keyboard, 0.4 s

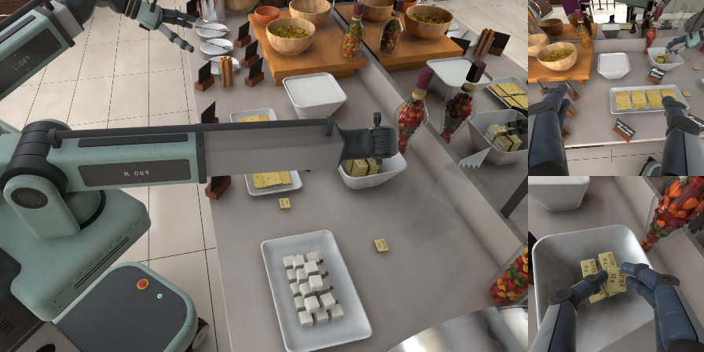R 309 691 762, 23 69 69, 97 -21 -10, 20, tips 0 -20 146, 12 15 146, -12 20 147. L -216 487 1027, 84 52 13, 12 5 -99, 126, tips 0 75 145, 12 -74 147, -12 -74 147. Camera 818, 0 72 69, 100 0 0

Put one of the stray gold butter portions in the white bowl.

R> d1 f5 s1 e5 x15
